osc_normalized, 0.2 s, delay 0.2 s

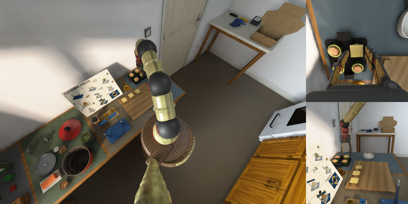R 654 -390 64, 0 0 -100, -100 9 0, 59. Base. Camera 22 138 986, 28 -33 -90, -75 -66 0

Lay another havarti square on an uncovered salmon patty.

[-0.130, 0.218, 0.017, 0.008, 0.003, -0.001, 0.11, 0.000, 0.000, 0.000]
